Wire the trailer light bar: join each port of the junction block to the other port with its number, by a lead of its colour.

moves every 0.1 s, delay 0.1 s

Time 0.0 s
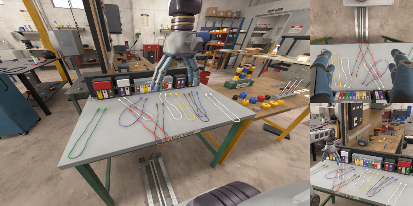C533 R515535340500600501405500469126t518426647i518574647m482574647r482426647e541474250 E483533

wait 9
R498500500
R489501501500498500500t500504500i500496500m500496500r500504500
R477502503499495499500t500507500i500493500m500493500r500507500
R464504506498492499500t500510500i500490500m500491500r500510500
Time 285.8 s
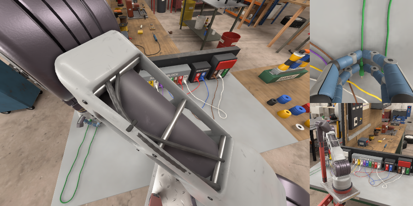C555 R412643319500600496400500500000t518496644i518508644m482511645r482489645e471517287 E516555

R512472513500499500500
R514467515
R518462517501498500500
R522459519501498500500
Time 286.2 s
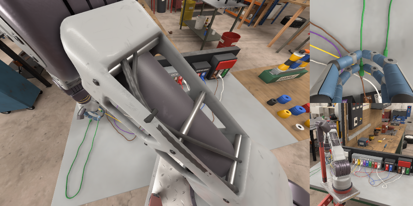C555 R417630325499600496400499499000t518496644i518508644m482511645r482489645e478508288 E516555

R529459521501498500500
R535462522500498499500
R543470521500498499500
R547477520501498500500
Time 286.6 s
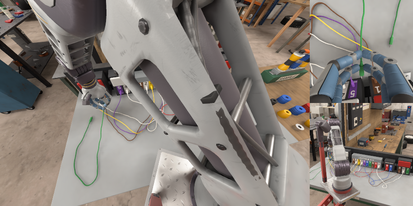C555 R429616333500600497400500496000t518496644i518508644m482511645r482489645e487500288 E516555

R552486518501498500500
R554492517501497500500
R555496516
R556496516501498499500
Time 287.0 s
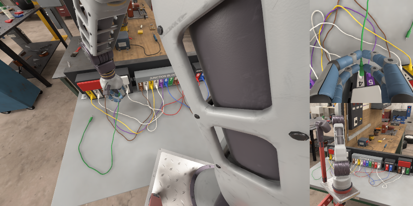C555 R453611341499600498400499493000t518496644i518508644m482511645r482489645e503490289 E516555

R556497516501498499500
R556497516
R555497516500498500500
R555497515501497500500
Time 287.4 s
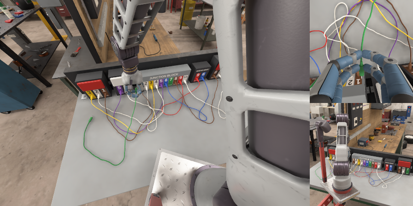C555 R476610348499600499400499490000t518496644i518508644m482511645r482489645e515485290 E516555

R556497515
R556497515501498499500
R556498516500498499500
R555498516501498500500
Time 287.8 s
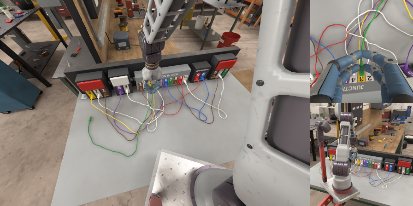C555 R495609354499600500401499487000t518496644i518508644m482511645r482489645e523483291 E516555

R555501516501498500500
R554505517501498499500
R549516518501498499500
R543528518501498500500
